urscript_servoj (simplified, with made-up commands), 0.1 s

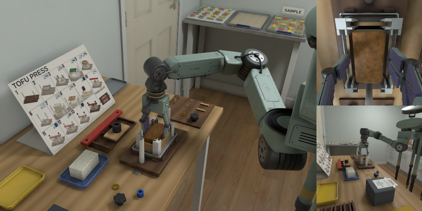R joints 65 107 -79 112 -71 93 -41, 660 -48 92, 0 0 -100, 100 0 0, 71. Torso joints 600. Base. Camera 234 796 802, 37 -76 -54, -89 -45 1
servoj([1.1412, 1.8590, -1.3874, 1.9623, -1.2330, 1.6261, -0.7137])
rq_move(104)
set_torso([0.600])
set_base([0.000, 0.000, 0.0000])

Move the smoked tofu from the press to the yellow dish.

servoj([1.1419, 1.8559, -1.3918, 1.9654, -1.2379, 1.6222, -0.7128])
set_base([0.000, 0.000, -0.0003])
